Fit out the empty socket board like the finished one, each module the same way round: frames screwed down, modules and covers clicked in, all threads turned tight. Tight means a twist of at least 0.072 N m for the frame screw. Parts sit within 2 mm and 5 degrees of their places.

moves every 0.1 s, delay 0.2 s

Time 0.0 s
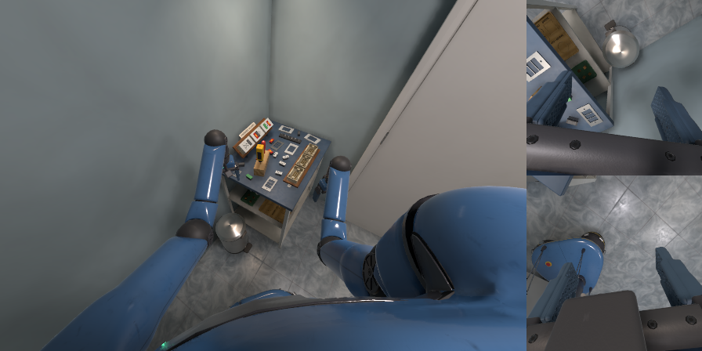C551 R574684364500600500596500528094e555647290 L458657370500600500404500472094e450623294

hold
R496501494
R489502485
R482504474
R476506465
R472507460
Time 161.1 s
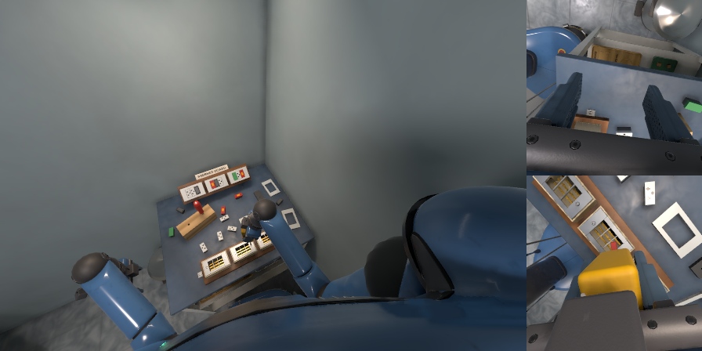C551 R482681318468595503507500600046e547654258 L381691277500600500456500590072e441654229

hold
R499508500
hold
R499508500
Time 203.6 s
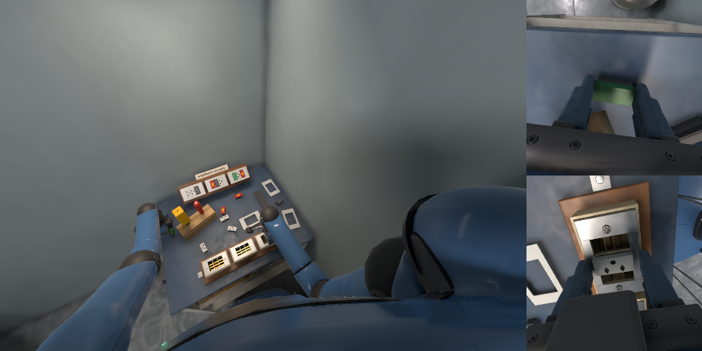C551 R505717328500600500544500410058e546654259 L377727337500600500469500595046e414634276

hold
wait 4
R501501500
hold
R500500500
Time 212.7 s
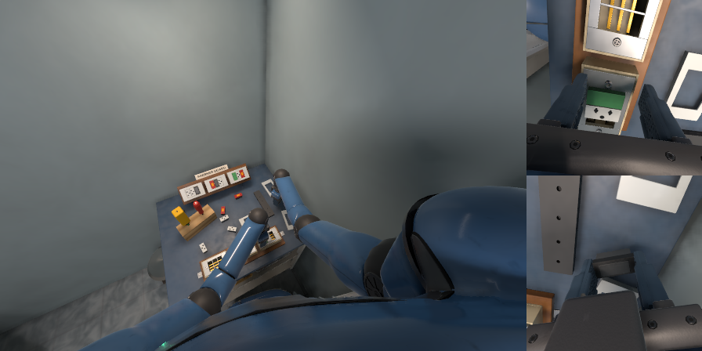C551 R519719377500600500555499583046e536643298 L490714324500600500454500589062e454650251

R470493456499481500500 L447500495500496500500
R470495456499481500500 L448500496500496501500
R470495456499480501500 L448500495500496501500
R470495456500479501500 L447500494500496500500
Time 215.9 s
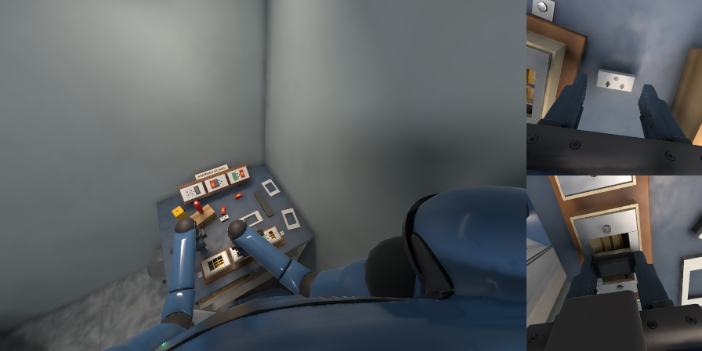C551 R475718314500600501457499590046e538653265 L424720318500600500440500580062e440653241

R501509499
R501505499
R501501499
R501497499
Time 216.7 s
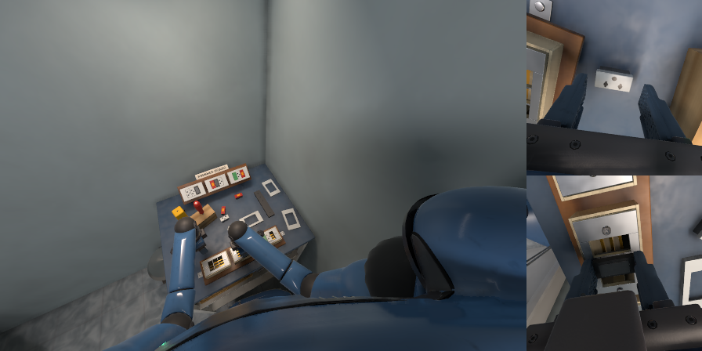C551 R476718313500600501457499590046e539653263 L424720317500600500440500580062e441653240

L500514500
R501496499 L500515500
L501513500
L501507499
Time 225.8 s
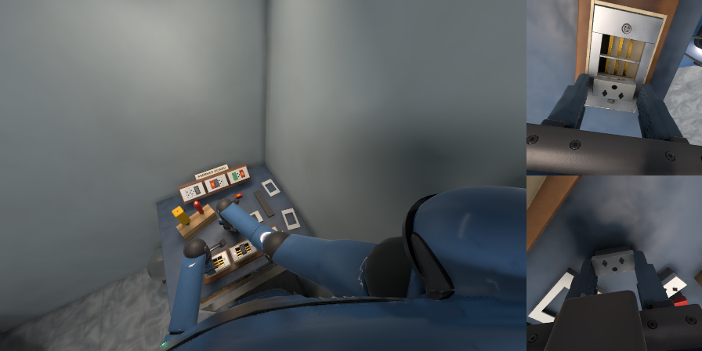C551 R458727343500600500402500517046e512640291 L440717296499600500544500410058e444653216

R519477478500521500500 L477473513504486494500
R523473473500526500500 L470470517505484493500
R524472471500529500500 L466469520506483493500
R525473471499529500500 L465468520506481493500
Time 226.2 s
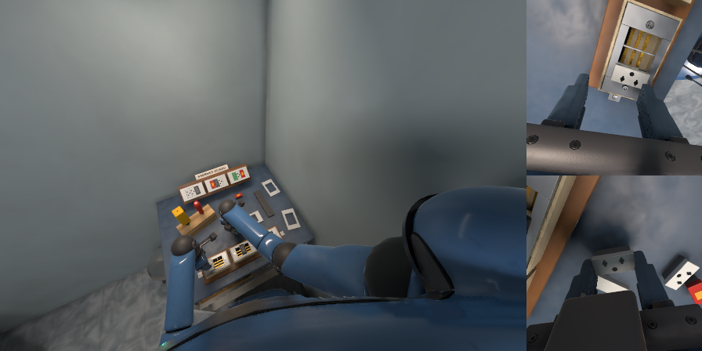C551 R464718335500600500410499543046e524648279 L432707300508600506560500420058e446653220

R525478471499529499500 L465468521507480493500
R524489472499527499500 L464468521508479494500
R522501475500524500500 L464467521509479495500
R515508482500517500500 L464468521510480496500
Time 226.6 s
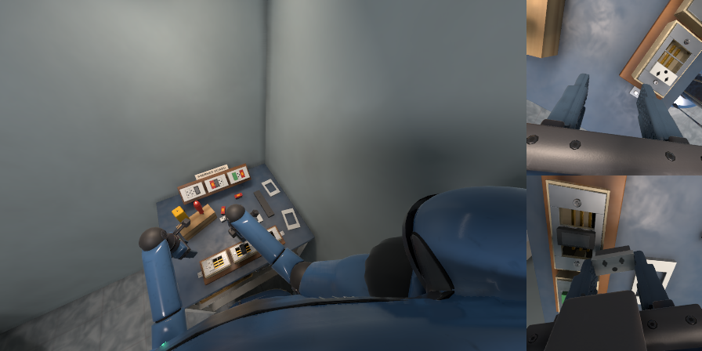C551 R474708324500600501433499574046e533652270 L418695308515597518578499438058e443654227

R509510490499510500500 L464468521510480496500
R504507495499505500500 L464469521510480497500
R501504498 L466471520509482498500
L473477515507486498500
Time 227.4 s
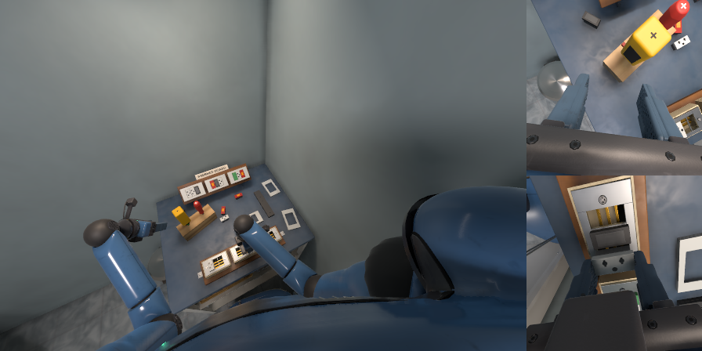C551 R481712316500600500456500590046e541653262 L390670325506587549599500488058e433652240

hold
hold
R500500500 L500500500
R501501500
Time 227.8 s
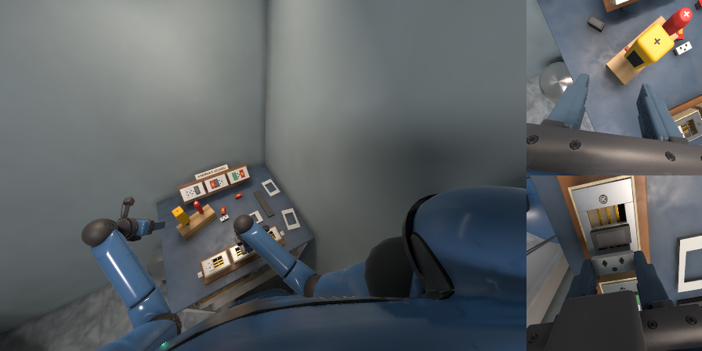C551 R481712316500600500456500590046e541653263 L389669325506587549599500489058e432652240

R501504500
R501506500
R501506500
R500506500
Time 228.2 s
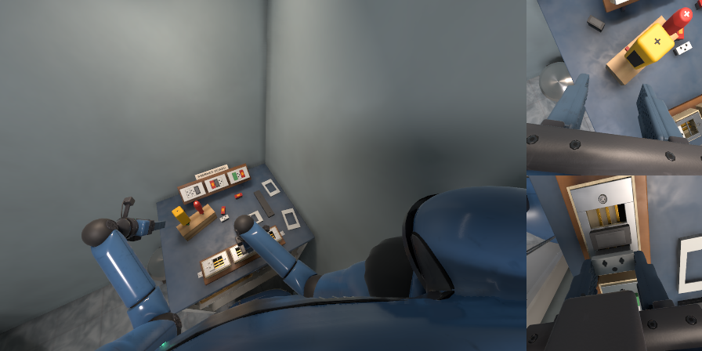C551 R481713316500600500456500590046e541653263 L389669325506587549599500489058e432652240

R500506500
R500504500
hold
hold
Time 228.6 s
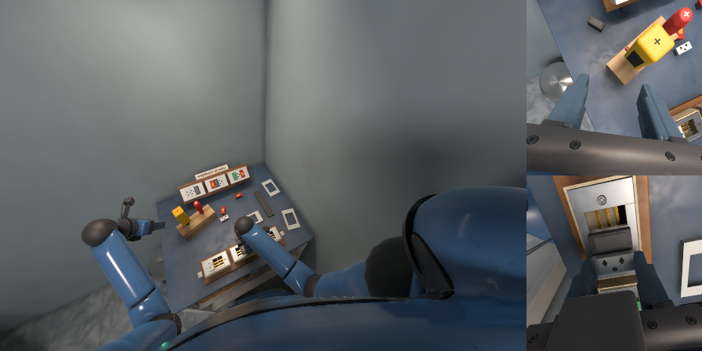C551 R481715316500600500456500590046e541653263 L389669325506587549599500489058e432652240

R500508500
R500513500
R501515500
R501516499
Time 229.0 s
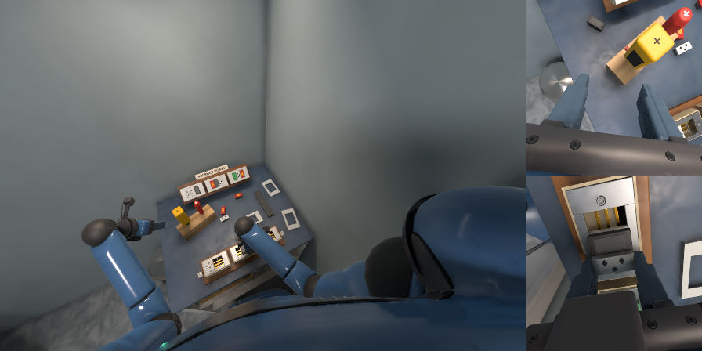C551 R481717316500600500456500590046e541653263 L389669325506587549599500489058e432652241

R501517499
hold
R501509499
R501505499
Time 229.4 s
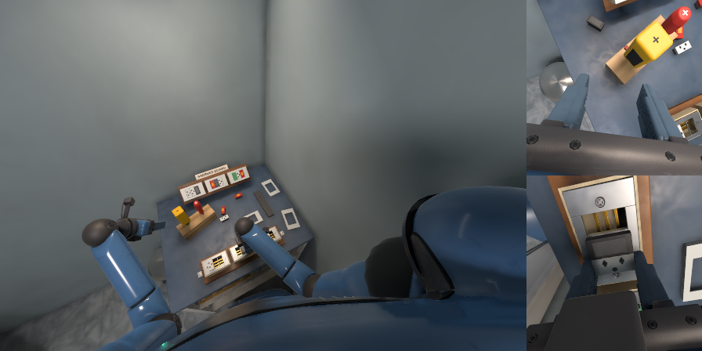C551 R481718317500600500456499590046e540653264 L389669325506587549599500489058e432652241

R501501499
R501498499
R501497499
hold
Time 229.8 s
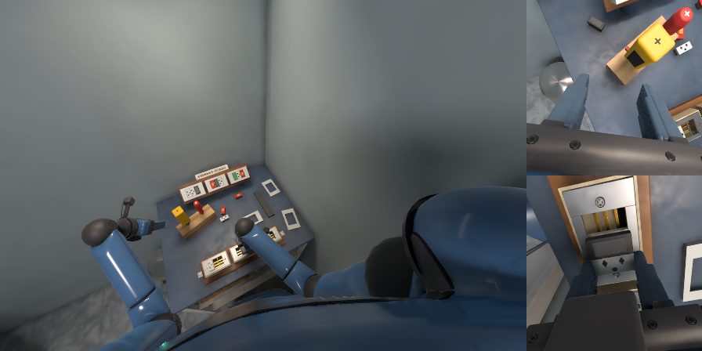C551 R482718316500600500456500590046e541653262 L389669325506587549599500489058e433652240

hold
R501499499500500500500
hold
hold
hold
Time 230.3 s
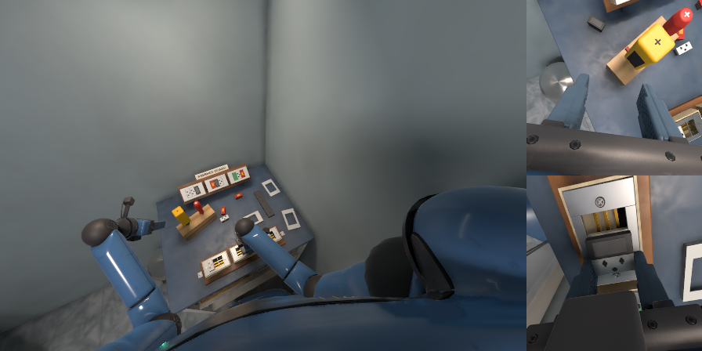C551 R481718316499600501456499590046e541653262 L389669325506587549599500489058e433652240

R500500500500500500500
hold
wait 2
R501500500500500500512
hold
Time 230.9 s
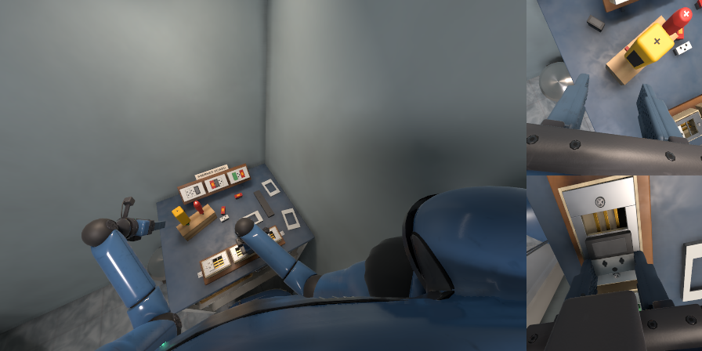C551 R481718316499600501456499590046e541653263 L389669325506587549599500489058e432652240

hold
hold
hold
hold
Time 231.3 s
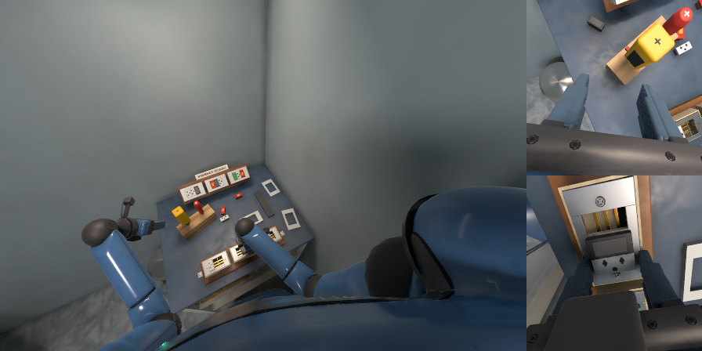C551 R482718316499600501456499590058e541653263 L389669325506587549599500489058e433652240

R499498500
R497491502499501500500
R495486506499502501500
R489487515498504503500
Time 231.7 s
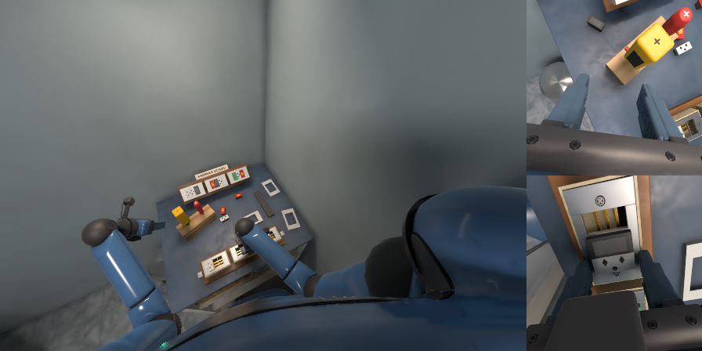C551 R481717316499600500457500590058e541653263 L389669325506587549599500489058e432652240

R481490525498505504494
R475490533498506505500
R471489537498508506500
R470489539498509507500
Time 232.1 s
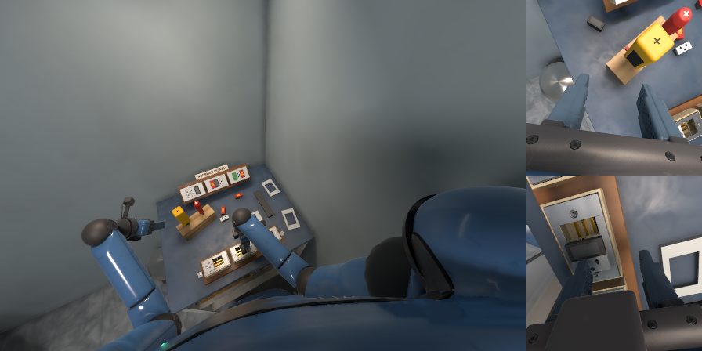C551 R473712327494600497463500593052e533652271 L389669325506587549599500489058e432652241

R470488539498508507500
R470488539498508507500
R471488539498509507500
R471488539499508508500
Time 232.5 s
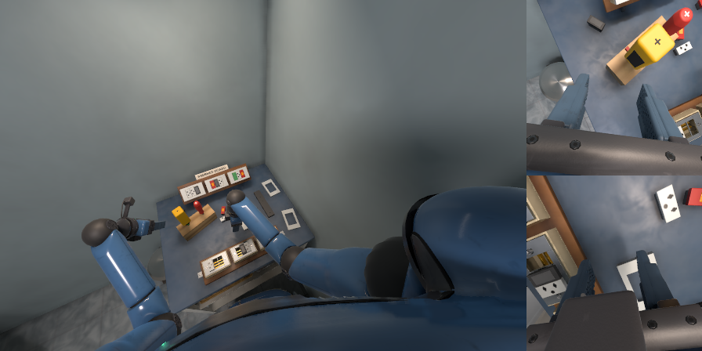C551 R460707344483598495476500597052e522645286 L389669325506587549599500489058e433652240

R471488539500508508500
R471488537500508507500
R474489533499507506500
R481491526500506505500
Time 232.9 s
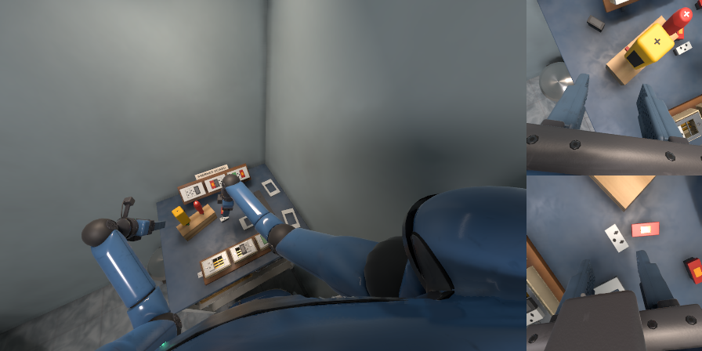C551 R447702361472596497488500599052e513635301 L389669325506587549599500489058e432652240

R488494517500504503500
R494497508500502502500
R498498503
hold
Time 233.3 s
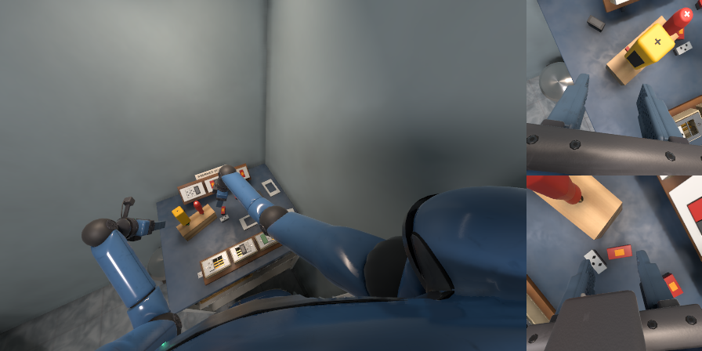C551 R441699369466594498494501600052e508627308 L389669325506587549599500489058e433652240

hold
hold
R500501500
R500505500e500505500 L500505500e500505499
R500512500e500514499 L500513500e500513499
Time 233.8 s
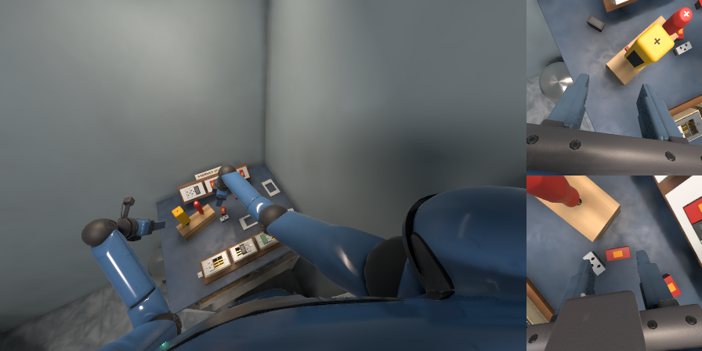C551 R441699370466594498495500600052e508627308 L389669325506587549599500489058e432652240

R500520499e500520500 L500520500e501520499
R500525500e499520501 L500524500e501522498
R500525500e499520501 L500525500e502521498
R500522500e500520500 L500521500e501520499
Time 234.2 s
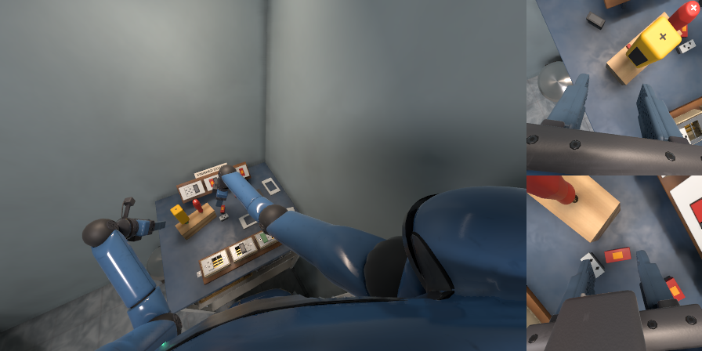C551 R441700369466594498495500600052e508628309 L389670325506587549599500489058e433653240

R500519500e500520500 L500519500e500520500
R500519500e500520500 L500519500e500520500
R500516500e501522499 L500516500e499520501
R500509500e501518498 L500508500e499516502
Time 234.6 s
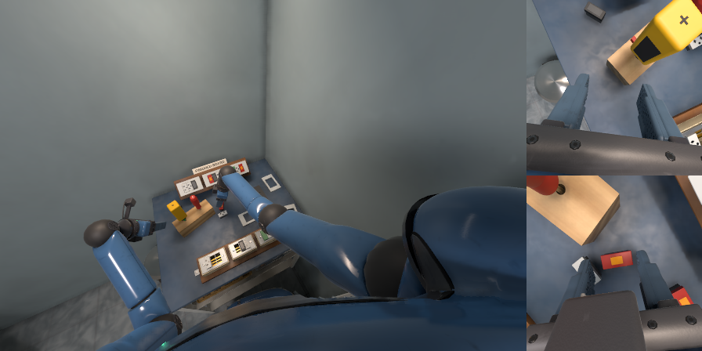C551 R441701369466594498494500600052e508628309 L389671325506587549599500489058e433653240

hold
hold
hold
L501501499
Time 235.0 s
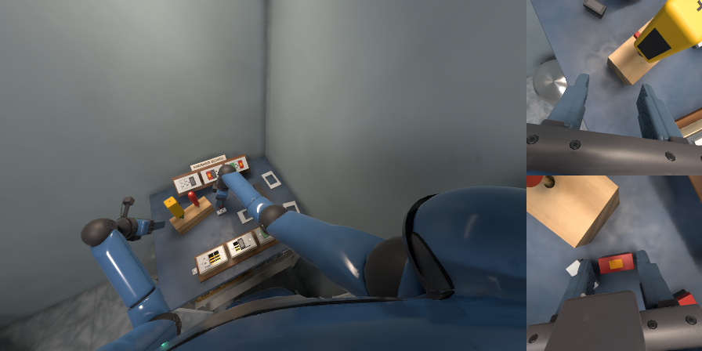C551 R441699369466594498495500600052e508627308 L389669325506587549599500489058e432652240

hold
R500504500
R500511500
R500514499500499501500
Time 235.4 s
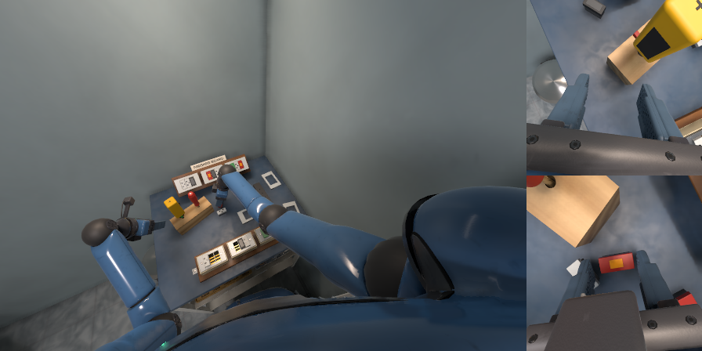C551 R441699370466594498495500600052e508627309 L389669325506587549599500489058e432652240

R500514500
R500509500
R500503500
hold
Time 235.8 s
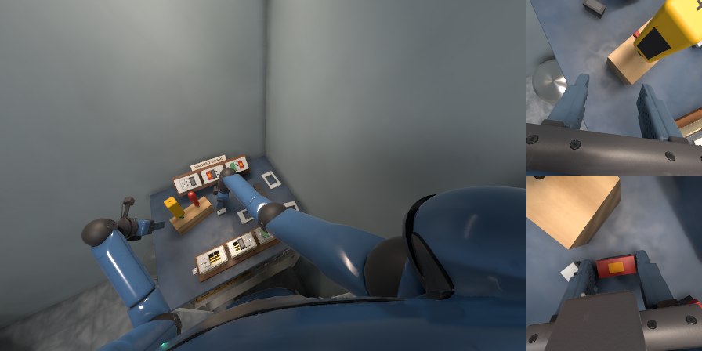C551 R441705369465594498494500600052e507625310 L389669325506587549599500489058e432652240

R500500500500500500485
hold
hold
hold
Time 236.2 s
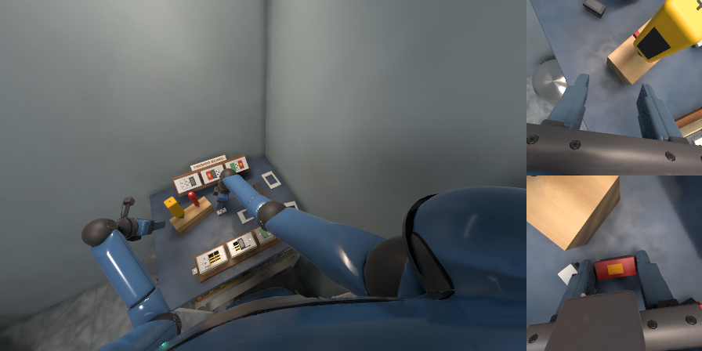C551 R441706369465594498494500600052e507624311 L389669325506587549599500489058e432652240

hold
hold
R500489499
R501478498
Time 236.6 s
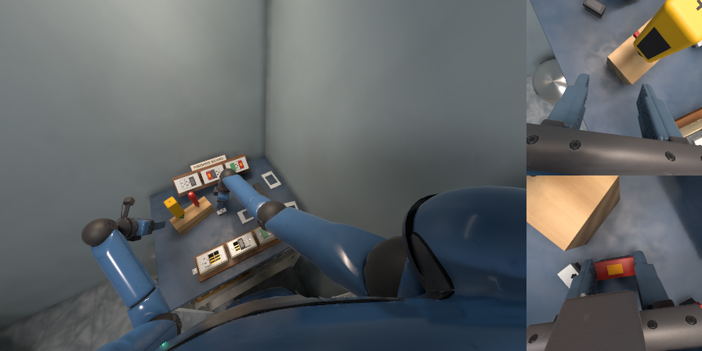C551 R441706369465594498494500600046e507624311 L389669325506587549599500489058e432652240

R504476491500498500500
R509480481500496500500
R515485469500495500500
R519490460500493500500
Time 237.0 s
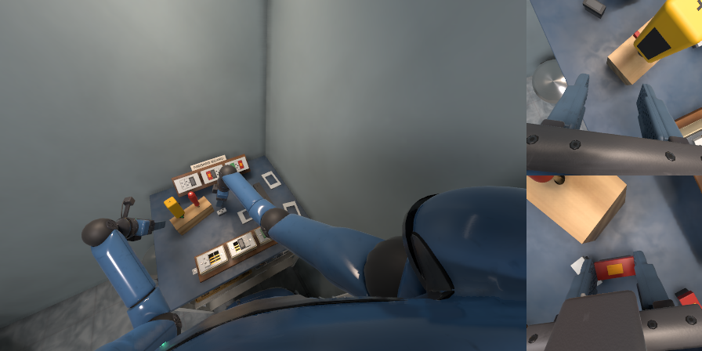C551 R443696365465594497491500600046e511632304 L389669325506587549599500489058e433652240

R521493456500491499500
R521493455499491499500
R521493455499491500500
R521493455499491500500
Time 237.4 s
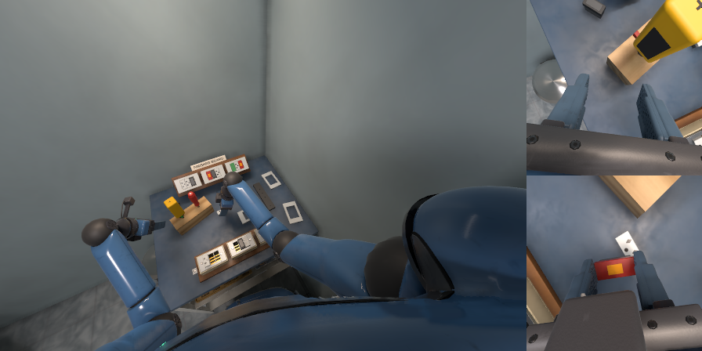C551 R451692347466594494480499598046e521644289 L389669325506587549599500489058e432652241

R521492455499491500500
R521492455500491500500
R521493455500492500500
R520494456499492500500
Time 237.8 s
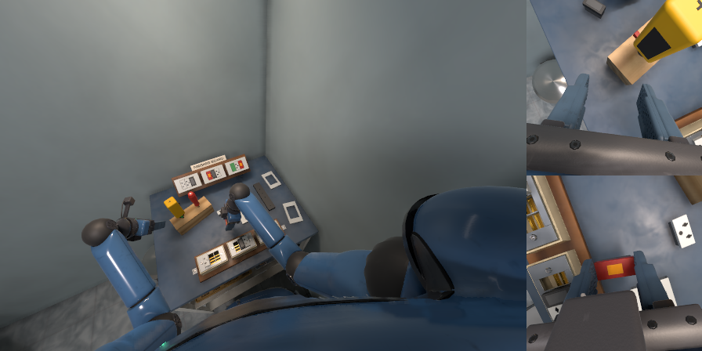C551 R461688328467594490467499594046e531650275 L389669325506587549599500489058e432652240

R518496463499492500500
R514500472499494500500
R508506483
R503511493500499500500
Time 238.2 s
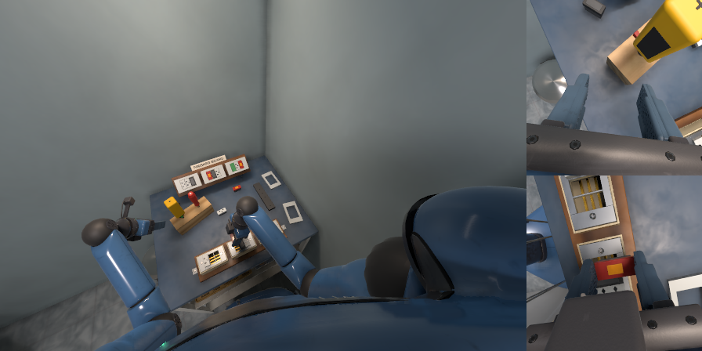C551 R468687312469594486457499590046e540653265 L389669325506587549599500489058e432652241

R500509498
R500504500
hold
R500500500
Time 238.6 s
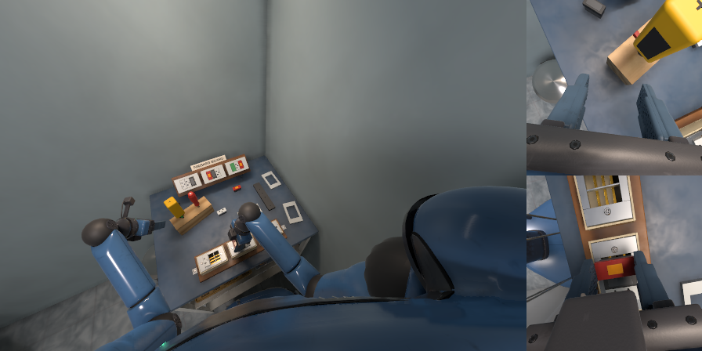C551 R469690310469594485457499590046e542653263 L389669325506587549599500489058e432652240

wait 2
R500502500
R500505500
R500506500
R500506500
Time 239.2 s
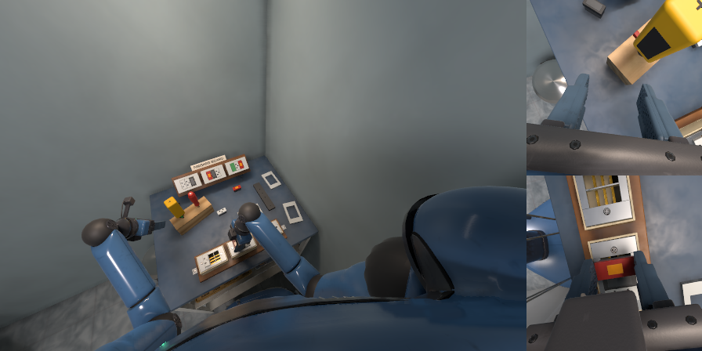C551 R469691310469594485457499590046e542653263 L389669325506587549599500489058e432652240

R500506500
R500506500
hold
hold
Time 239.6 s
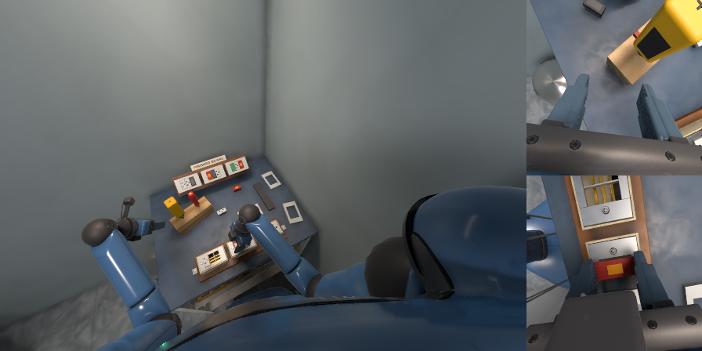C551 R469694310469594486457499590046e542653262 L389669325506587549599500489058e432652240

R500507500
R500512500
R500514499
R500515499
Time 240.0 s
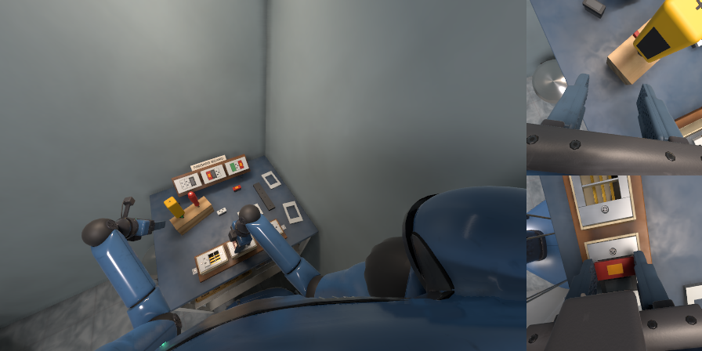C551 R469695310469594486456499590046e542653262 L389669325506587549599500489058e432652241

R500516499
hold
R500510499
R500505499
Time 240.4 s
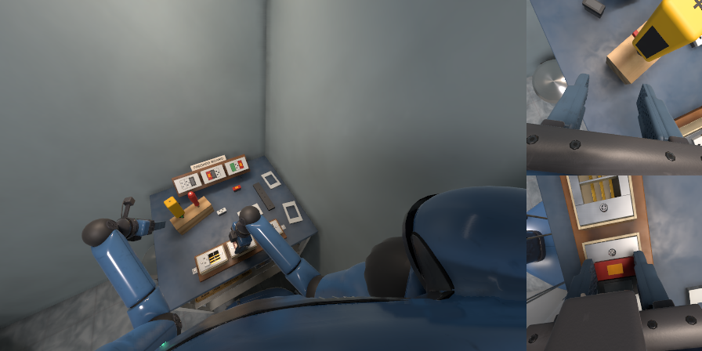C551 R468697311468594486457499590046e542654263 L389669325506587549599500489058e432652241

R500501499
R500498499
R500497499
hold
